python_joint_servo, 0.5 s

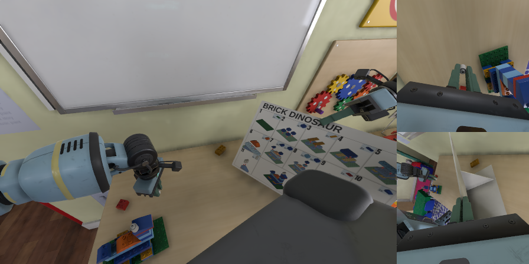R joints 144 117 -90 101 -55 98 -15, 289 -553 320, 43 59 -68, 32 -81 -50, 3. L joints 114 10 -102 95 -91 77 -41, 444 -18 102, -1 -1 -100, -81 59 0, 14. Torso joints 428. Base. Camera 178 -40 566, 67 -36 -65, -47 -88 0
right.servo_j([2.522, 2.041, -1.574, 1.761, -0.951, 1.704, -0.259])
right.gripper.move(0.003)
left.servo_j([1.997, 0.174, -1.784, 1.661, -1.583, 1.349, -0.715])
left.gripper.move(0.014)
torso.move(0.428)
base.move(0.000, 0.000, 0.000)

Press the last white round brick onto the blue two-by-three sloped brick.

right.servo_j([2.521, 2.039, -1.572, 1.758, -0.947, 1.707, -0.256])
right.gripper.move(0.000)
left.servo_j([2.090, 0.279, -1.713, 1.864, -1.506, 1.429, -1.002])
left.gripper.move(0.000)
